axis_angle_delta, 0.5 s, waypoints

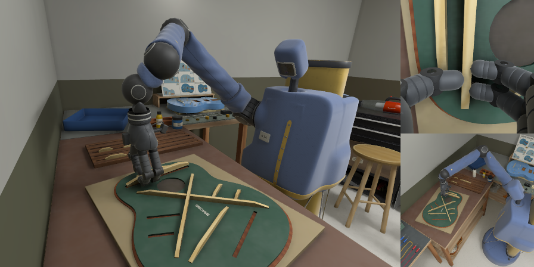R 797 -12 29, -3 -3 -100, 0 100 -3, 6, tips 0 -16 158, 15 13 160, -15 13 160. Base. Camera 1038 541 377, -60 -73 -33, -78 62 3

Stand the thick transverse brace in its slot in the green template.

position: 0.2 0.0 -0.4; rotation: 0.00 -0.97 -0.25 1.9; gripper: 0.0; thumb: 0.0 0.8 -0.4; index: 0.0 -0.6 -0.3; middle: 0.0 -0.6 -0.3
base: 0.0 0.0 0.0
